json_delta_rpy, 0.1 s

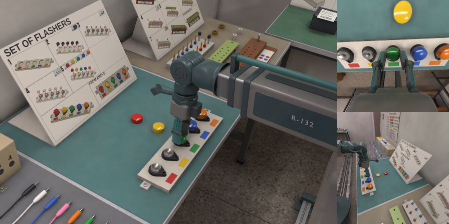R 538 -76 43, 0 0 -100, 0 -100 0, 36. Camera 213 649 771, 35 -69 -63, -86 -50 6

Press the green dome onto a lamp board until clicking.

{"arm": {"position": {"x": 0.1, "y": 0.0, "z": -2.9}, "grip": 0.27}}
